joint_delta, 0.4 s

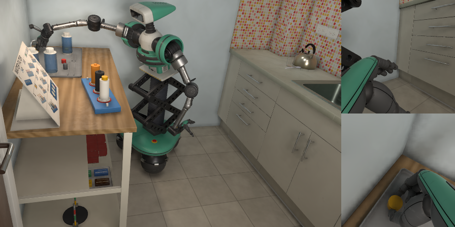R joints 123 49 -123 50 69 -76 119, 670 -593 859, 33 -11 -94, -29 -96 1, 13, tips 15 27 124, 16 66 125, 6 44 72, -10 41 63, -21 39 57. L joints -7 35 -39 61 59 -100 -125, -112 350 433, -77 32 -55, 60 63 -48, 96, tips 15 12 123, 21 -106 124, 4 -106 125, -13 -107 122, -28 -104 102. Torso joints 129. Base. Camera 1361 1538 1532, -63 -62 -47, -74 66 12

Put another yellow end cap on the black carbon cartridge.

R574534519600475452475487t501511498i500490498m500500495r500500497l501500497 L503497499493499501497500 T501 B500500500
